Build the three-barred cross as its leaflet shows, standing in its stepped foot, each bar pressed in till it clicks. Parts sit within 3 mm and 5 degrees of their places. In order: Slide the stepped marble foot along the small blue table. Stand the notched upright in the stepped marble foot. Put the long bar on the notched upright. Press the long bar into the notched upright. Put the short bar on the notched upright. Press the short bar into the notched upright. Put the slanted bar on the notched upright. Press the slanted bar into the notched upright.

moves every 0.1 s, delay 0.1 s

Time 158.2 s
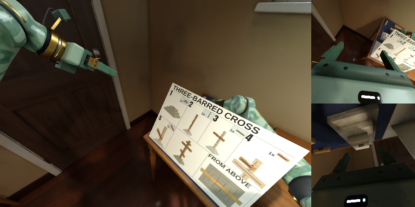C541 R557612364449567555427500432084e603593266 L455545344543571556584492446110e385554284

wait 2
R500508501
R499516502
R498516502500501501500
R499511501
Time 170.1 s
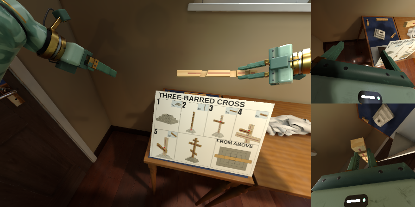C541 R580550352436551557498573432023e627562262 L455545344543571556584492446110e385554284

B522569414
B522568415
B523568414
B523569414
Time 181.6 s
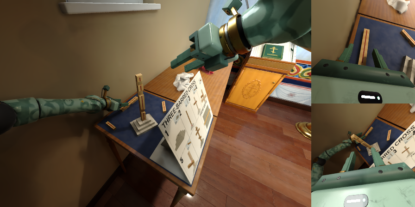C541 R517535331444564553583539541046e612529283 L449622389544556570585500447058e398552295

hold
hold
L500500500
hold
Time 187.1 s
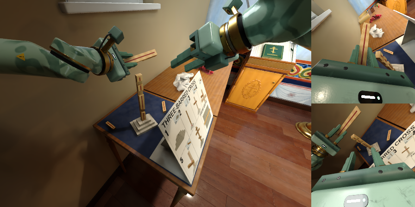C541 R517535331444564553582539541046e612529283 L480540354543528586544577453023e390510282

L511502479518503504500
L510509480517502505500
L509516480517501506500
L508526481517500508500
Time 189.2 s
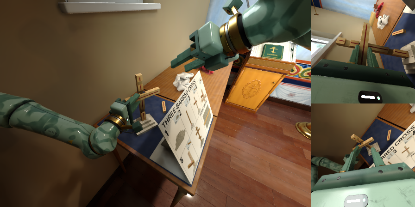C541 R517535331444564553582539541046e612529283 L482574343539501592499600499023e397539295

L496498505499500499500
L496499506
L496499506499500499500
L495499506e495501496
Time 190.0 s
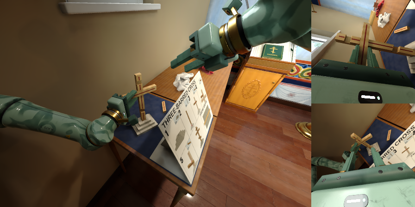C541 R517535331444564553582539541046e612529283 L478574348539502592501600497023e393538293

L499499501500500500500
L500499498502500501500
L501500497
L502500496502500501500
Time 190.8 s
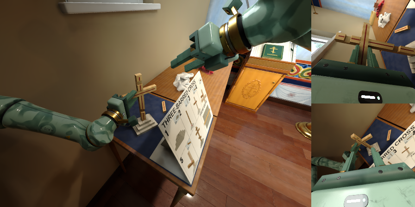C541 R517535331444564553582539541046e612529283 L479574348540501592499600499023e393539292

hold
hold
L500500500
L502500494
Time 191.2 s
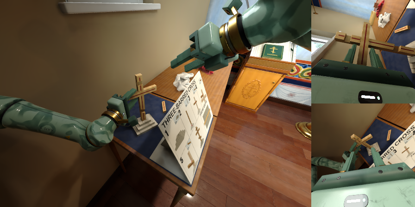C541 R517535331444564553582539541046e612529283 L479574348540501592499600499040e393538292

L504499483
L504498479498496499500
L502498485493491496500
L501498491490488493500
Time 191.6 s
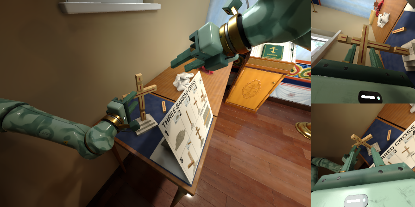C541 R517535331444564553582539541046e612529283 L480574342536503593501600496040e394541293

L500498495488487492500
L499497497487487492506
L499497498487488492500
L499497498487490491500
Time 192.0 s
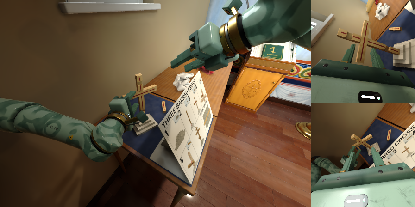C541 R517535331444564553582539541046e612529283 L480572340519518597515597479046e398547296

L499497500486491490500
L499497501486492490500
L499498501485493490500e502491502
L499498501485495490500
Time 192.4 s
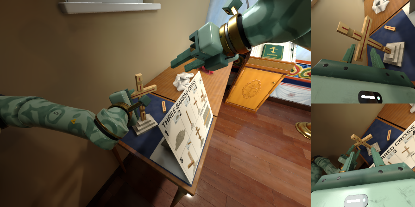C541 R517535331444564553582539541046e612529283 L479572340511536593531587463046e401548298

L499497502485497489500
L499498502484498489500
L499498503484499490500
L499498503484500490500
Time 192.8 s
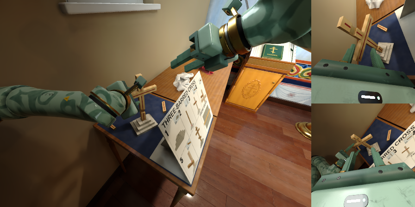C541 R517535331444564553582539541046e612529283 L479571341513553584545573448046e399543297

L499497503484501489500
L499497504485502489500
L499497504485503489500
L499496504485504489500
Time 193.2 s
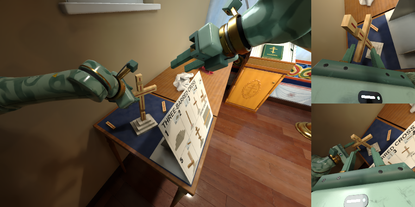C541 R517535331444564553582539541046e612529283 L479570343525570567554547431046e395541294

L499495505485504489500
L499495506485504489500
L499495507485504488500
L502498510487503488500
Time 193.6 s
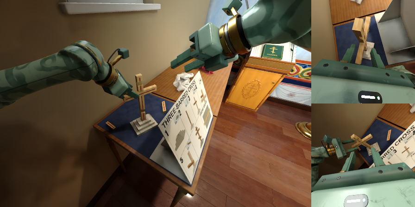C541 R517535331444564553582539541046e612529283 L478569345540578548556521420046e391541291

L505502513489502488500
L510508513493501491500
L514516512497500495500
L514519509
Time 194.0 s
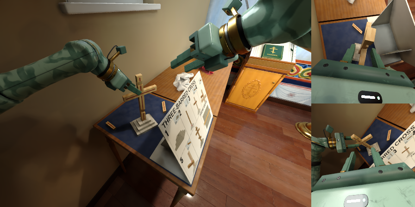C541 R517535331444564553583539541046e612529283 L481571351553577536555500417046e393545292

L511516507
L507510504
hold
hold
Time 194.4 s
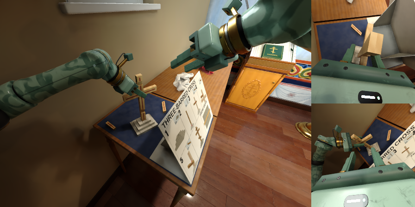C541 R517535331444564553582539541046e612529283 L486577354554577535555500417046e397549295

hold
L500500500500500500460
L500500500500500500460
L500500499500500500465
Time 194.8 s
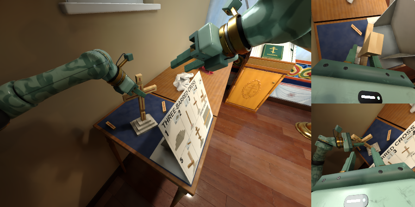C541 R517535331444564553582539541046e612529283 L486577354554577536556500417020e397549295

hold
hold
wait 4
L499499500500500501530
hold
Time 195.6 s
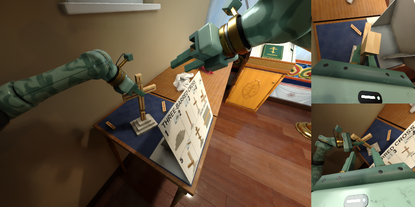C541 R517535331444564553582539541046e612529283 L486577353554576535555499417016e397549295

hold
hold
L500498498
L494491495
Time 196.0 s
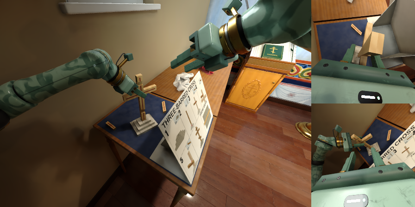C541 R517535331444564553582539541046e612529283 L485577354553577535555500417046e397549295

L488482491
L485476488500496500500
L486475486499490500500
L490479484498486501500
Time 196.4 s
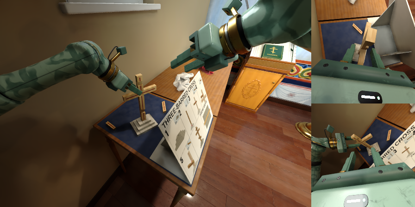C541 R517535331444564553582539541046e612529283 L480569350552577538559500419046e393546292

L494485483498483501505
L495491483498481501500
L495495483499481501500
L495498484501481501500
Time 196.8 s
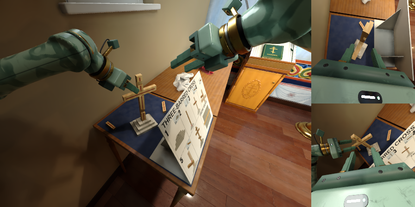C541 R517535331444564553582539541046e612529283 L477564343539579548578499438051e390538290

L494502484502481501500
L492506485502481500500
L491509487502481500500
L489512489503481500500
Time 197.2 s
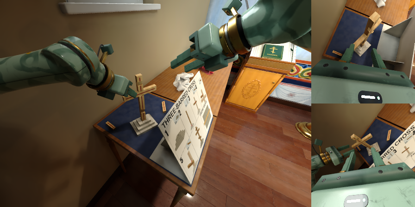C541 R517535331444564553582539541046e612529283 L475565337526577558591501459051e390533290

L488515491503481500500
L487518493503481500500
L486521495503481500500
L485524498503481499500
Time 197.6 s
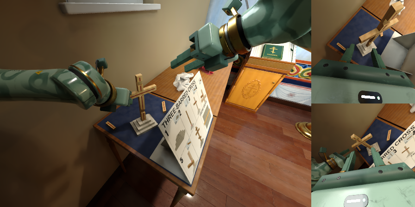C541 R517535331444564553582539541046e612529283 L469572333506574567599502489051e393531292

L484525500503481499500
L484527502503481499500
L483529504502481499500
L483531506501481499500
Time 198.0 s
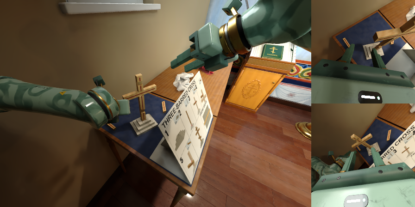C541 R517535331444564553582539541046e612529283 L462584333487571570598500518051e396534294

L482531507501481499500
L482531509501481499500
L482533510501481500500
L483534510500481500500
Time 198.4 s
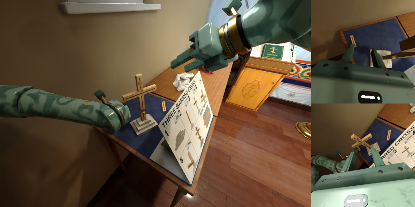C541 R517535331444564553583539541046e612529283 L454598337469570564589498545051e400539297

L484533511499481499500
L484533511499481499500
L486532511499482500500
L488529509498484500500
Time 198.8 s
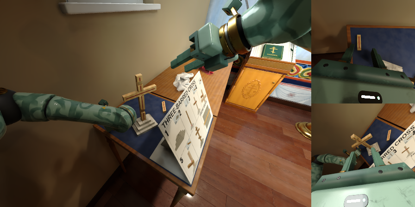C541 R517535331444564553583539541046e612529283 L447613342452571552573499569051e406547300

L491523506498487500500
L495514503499492500500
L497507500
L499502499500499499500
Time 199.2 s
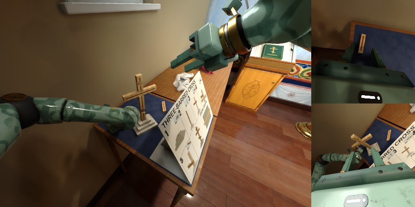C541 R517535331444564553583539541046e612529283 L444621345444572542560501580051e411552302

hold
hold
L499507500
L498514500500500499500
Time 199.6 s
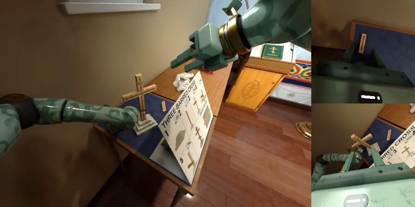C541 R517535331444564553582539541046e612529283 L443622345444572541560500580051e411552302

L497515500
L497513500500500498500
L498511499
L498507499
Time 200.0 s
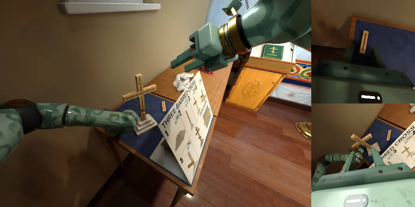C541 R517535331444564553582539541046e612529283 L442629345446573541560499580051e410556301

L499503500
L500501500
hold
L500500499500501500460
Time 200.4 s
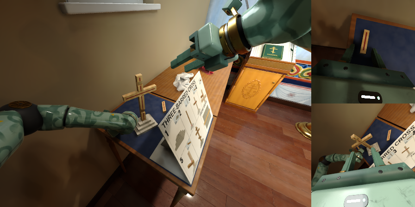C541 R517535331444564553582539541046e612529283 L442630345446573541560499580051e410558300

L500500499500501500460
L500499500500500499460
hold
L500500500
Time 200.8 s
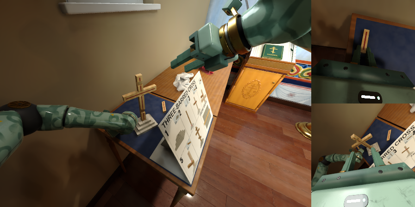C541 R517535331444564553582539541046e612529283 L442630345446574541560499580015e410557300

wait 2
L500500500500500500500
hold
L500498499
L500489499500501500500
L500479500501502502500
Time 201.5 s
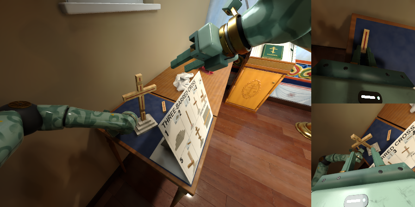C541 R517535331444564553582539541046e612529283 L442630345446574541560499580015e410557300

L500476501504507505500
L500478503507512509500
L500479504508514511500
L501480503508514511500
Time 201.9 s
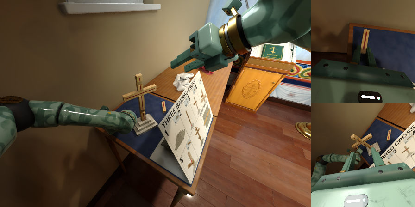C541 R517535331444564553582539541046e612529283 L442621345446567551568499573015e408553300

L502479502508514511500
L502478502508513511500e498490501
L502477502509513511500
L503477502509513511500
